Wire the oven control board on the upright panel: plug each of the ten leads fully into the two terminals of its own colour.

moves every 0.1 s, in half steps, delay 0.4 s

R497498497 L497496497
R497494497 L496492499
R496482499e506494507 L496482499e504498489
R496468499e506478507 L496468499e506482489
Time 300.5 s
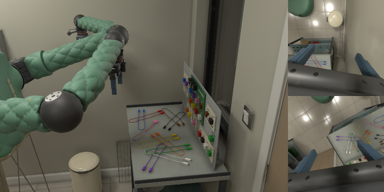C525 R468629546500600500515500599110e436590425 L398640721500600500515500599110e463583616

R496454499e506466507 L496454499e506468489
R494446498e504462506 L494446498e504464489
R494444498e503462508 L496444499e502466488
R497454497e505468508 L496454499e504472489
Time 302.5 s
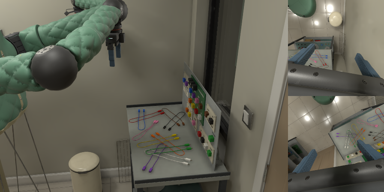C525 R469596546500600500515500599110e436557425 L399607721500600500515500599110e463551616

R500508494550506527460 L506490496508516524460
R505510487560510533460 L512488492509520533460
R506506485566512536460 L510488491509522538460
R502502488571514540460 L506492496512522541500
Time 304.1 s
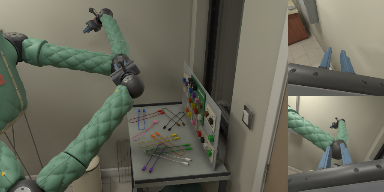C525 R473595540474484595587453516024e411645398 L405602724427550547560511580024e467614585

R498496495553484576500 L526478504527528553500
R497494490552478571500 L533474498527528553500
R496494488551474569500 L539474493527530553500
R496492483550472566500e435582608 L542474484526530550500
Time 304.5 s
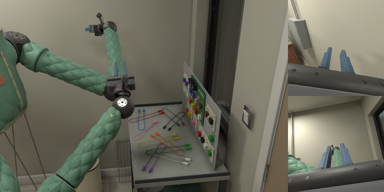C525 R474595538492445583600494505024e397675410 L408599726426516565567521571024e458643579

R495492479551468564500 L547476477525530552500
R495492473547464556500 L552478470526528550500
R498492467546464554500 L558482464526530550500
R500494461544464549500 L563484458525530552500
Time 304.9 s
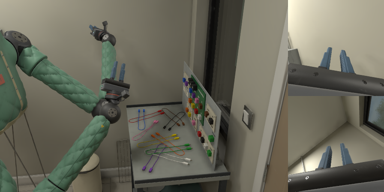C525 R474594536522420556584545530024e382699431 L417594726447470580570537561024e441671576

R501494458541462545500 L565488452523528552500
R503496452536464541500 L567492446522526549500
R503498448533466538500 L572494440522526549500
R504500444528468534500 L573500436522526549500
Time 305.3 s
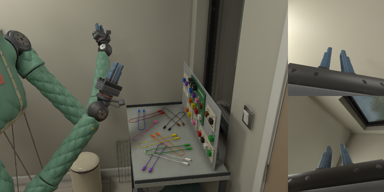C525 R474593531546419537548557566024e367713452 L430591720482442579565553554024e421693577

R503500441524470533500 L572504433521526546500
R505504436518472532500 L576506428521526546500
R506504434514474531500e497498475 L578508425521526546500
R508506428510476530500e502496467 L575510421522524545500
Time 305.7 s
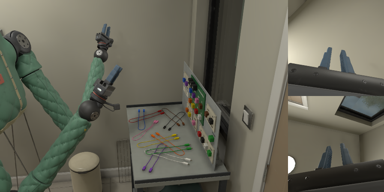C525 R475593521560426531511546588024e358718463 L445590708520431569553567552024e401707580

R507506426506480530500e505492459 L575510421520524544500
R508508422503484531500e509490454 L573510421520524544500
R510508418500486534500e514486447 L574510417522524543500
R509510414497492535500e516484446 L571510416521524540500
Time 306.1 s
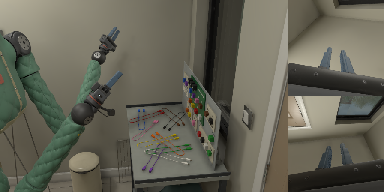C525 R476594507570438536482533593024e355719462 L462593693556435552538575554024e387715586

R510508407495496536500e519480443 L568506412521524540500
R510510401496502539500 L562504410522524538500
R509510398498506540500 L557504411522524538500
R504510393500512540500 L555504412522524538500
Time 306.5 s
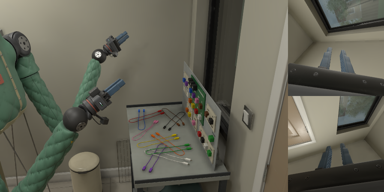C525 R479597490578455544464525590024e356717452 L479597676581451531523576560024e382717592

R503508392501516541500e529472447 L548500413521522536500
R498508386505522543500e533470453 L542500413523522536500
R496506387508526541500e534468455 L536500417523520536500
R491508389512532541500e533470463 L527502423523518535500
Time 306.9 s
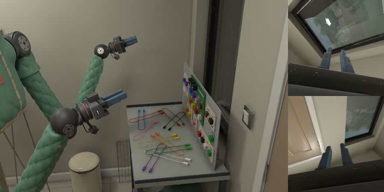C525 R481599472587478544459517590024e359713440 L491600659595471513513572568024e383717602

R484508391515536540500e534470468 L519502428523518535500
R477508397520538538500e533474476 L510506435523516535500
R473508406522540532500e532476482 L504506444522512532500
R472510417525542531500e532480489 L499508451522510532500
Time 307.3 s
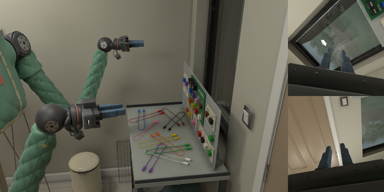C525 R481602445596508528472501596024e365707428 L502602638600500494504562578024e391712615

R469512424526542527500e532480495 L495510457522508532500
R468512437526540523500 L491510467519506529500
R468510449525536520500 L490512475516504525500
R480504473515522512500 L492506486510502514500
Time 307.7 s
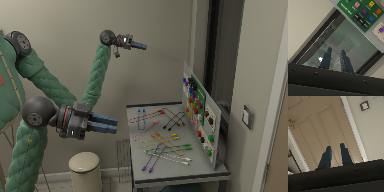C525 R478604425596529506498484599024e371701422 L504604626596524487500550587024e400705627

R490500492 L495500496504502506500
hold
R497496501500500500500
hold
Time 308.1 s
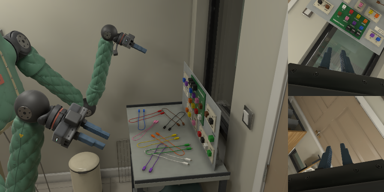C525 R471607410587547485533466588024e376698422 L503608618587547488494535594024e408698635

hold
L496496500
R496496500 L496494500
L496494500
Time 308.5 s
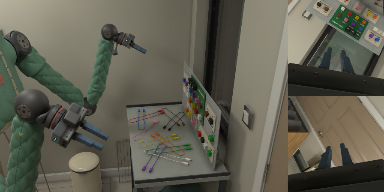C525 R471607409586548485534466588024e377697422 L503608618587548488494534594024e409697637

hold
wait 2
B501502501
B505510506
B511520512
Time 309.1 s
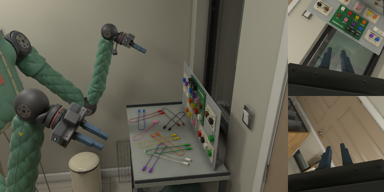C525 R470607409586548485534466588024e377697422 L503607618587548488494534594024e410697637

B516530518
B520539523
B524546527
B527552531
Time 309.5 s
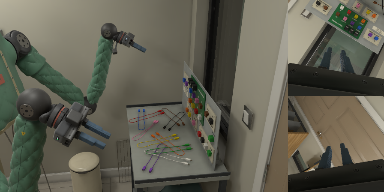C525 R473608412587548486533466588024e379697424 L503606621587548490493533594024e410697639

B528555533
B527555533
B527554532
B525550530
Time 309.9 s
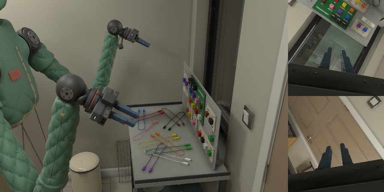C525 R495607443587548492527466590024e398697444 L509608653587548496486534593024e413697660

B522542526
B518534521
B513525515
B508515509
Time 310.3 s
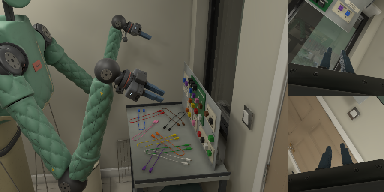C525 R518607483588548500518466592024e421697474 L512607693588548504477534591024e417697691

hold
hold
hold
hold
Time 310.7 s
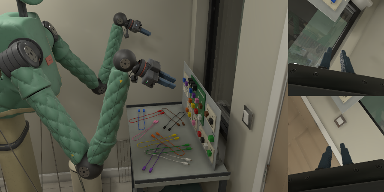C525 R530607508588548505513467593024e435697495 L512608718587548509472534590024e417697712

hold
hold
hold
hold
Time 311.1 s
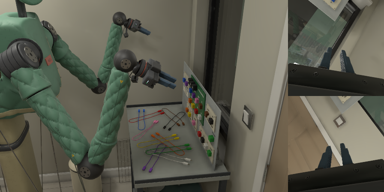C525 R530607507588548506512466593024e436697497 L511607717587548509472534590024e417697714

R495496497
hold
R497498498 E494502
E473509
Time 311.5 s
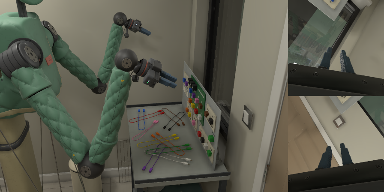C525 R530607508588548506512466593024e437697497 L512608718587548509472534590024e417697714

E442520
E413531
E402535
E411532
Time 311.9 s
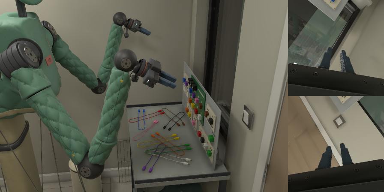C525 R530607508588548506512466593024e437697497 L512607717587548509472534590024e417697714

E440521
hold
hold
hold
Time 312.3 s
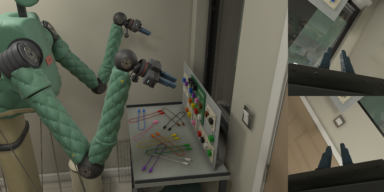C525 R530607508588548506512466593024e436697497 L512607718587548509472534590024e417697714

hold
hold
hold
R499508506500498502500
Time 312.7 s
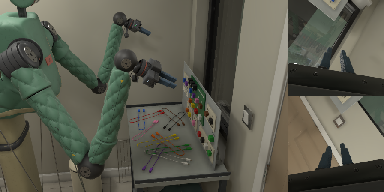C525 R530607508588548506512466593024e436697497 L512607718587548509472534590024e417697714

R503520516
R509542531497496506500
R514562543495494510500
R521584558493490511500
R524602568493488513500
R524606572493488513500
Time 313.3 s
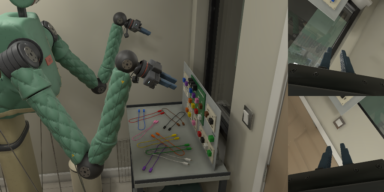C525 R530609509587549506512466593024e435698498 L512607718587548509472534590024e417697714

R526608574493488515500
R526610574491486515500
R524608570491486513500
R522608572491486513500
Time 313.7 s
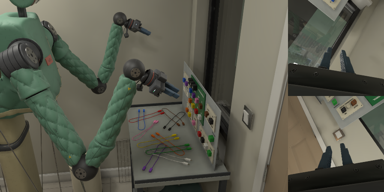C525 R535625519583555509509471595024e428704502 L512607718587548509472534590024e417697714

R522606572491486513500
R520606570489486513500
R516610572489486513500
R510608571489486513500
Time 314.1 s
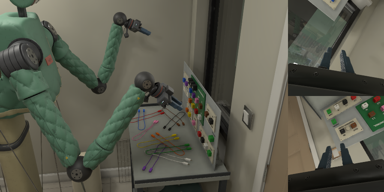C525 R542652538574566513502479598024e420709506 L512607718587548509472534590024e417697714

R508610571487484513500
R508610571487484511500e500506528
R512606567489484511500e505504531
R521612564489486509500
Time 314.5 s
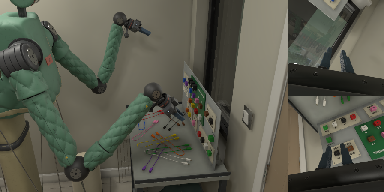C525 R546676553566574514494487599024e417712510 L512607718587548509472534590024e417697714

R528608551489488507500
R531598535494492505500
R531580519498496502500
R520552506500498500500
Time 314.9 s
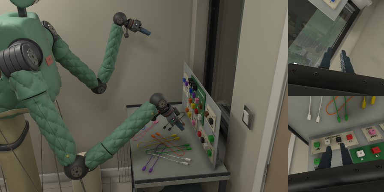C525 R549700569557581514483495598024e415714515 L512608718587548509472534590024e417697714

R508532499
R500512496
hold
hold
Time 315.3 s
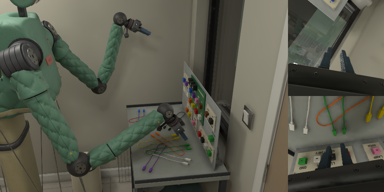C525 R555720578553584513477500597024e417714519 L512608718587548509472534590024e417697714

hold
R500506500
R502516500500502500500
R504530502500504500500
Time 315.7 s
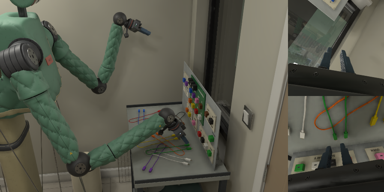C525 R557727578553584513476500597024e417714520 L512607718587548509472534590024e417697714

R504540502500504500500
R502536500500504500500
R498522498
hold
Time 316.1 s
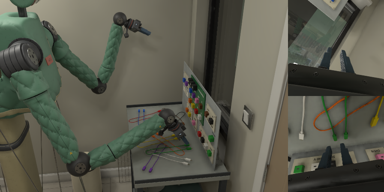C525 R557729578553584513477500597024e417714520 L512608718587548509472534590024e417697714

hold
R498496498
hold
R498498498500500500476
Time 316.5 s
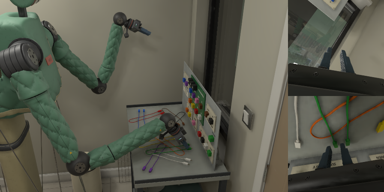C525 R558736579553584511480500598024e416715522 L512608718587548509472534590024e417697714

hold
hold
hold
hold
hold
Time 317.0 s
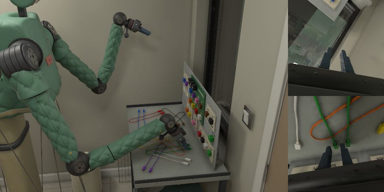C525 R558737579553584511480500598024e415715522 L512607718587548509472534590024e417697714

hold
hold
R498498498500500500524
hold
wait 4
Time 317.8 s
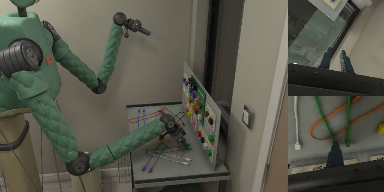C525 R558737579553584511480500598000e415715522 L512608718587548509472534590024e417697714

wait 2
R498492498
R494484497
R490470497
R486458497
R486456495
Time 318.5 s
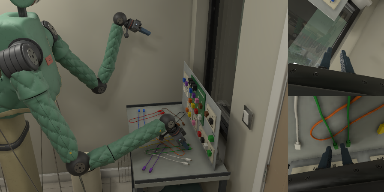C525 R558737579553584511480500598024e415715522 L512608718587548509472534590024e417697714

R490466495
R492478497
R496490498
hold
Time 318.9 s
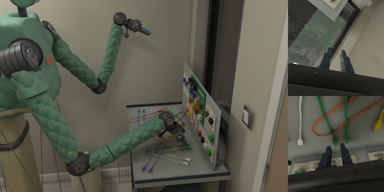C525 R557731579553584511480500598024e415715521 L512608718587548509472534590024e417697714

hold
hold
R502504498
R508512501
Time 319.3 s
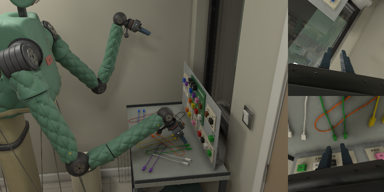C525 R555727578553584511480500598024e415715521 L512607718587548509472534590024e417697714

R516524501
R524534502500502498500
R524538500
R520538500
R510530499
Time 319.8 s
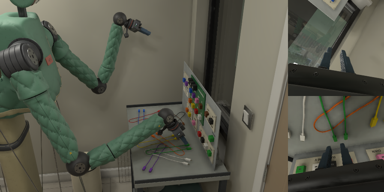C525 R557729579553584511480500598024e416714521 L512607718587548509472534590024e417697714

R502518498
R498506498
hold
hold
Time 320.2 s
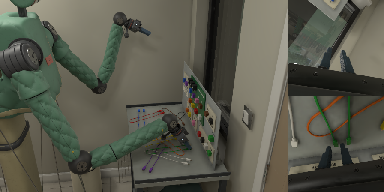C525 R562738579553584510481500598024e418714523 L512608718587548509472534590024e417697714

hold
R498498498500500500476
hold
hold
hold
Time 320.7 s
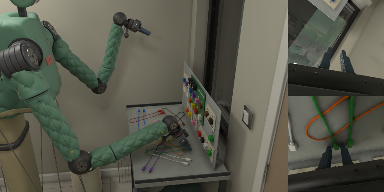C525 R562739579554584510480500598024e418714523 L512607718587548509472534590024e417697714

hold
hold
hold
hold
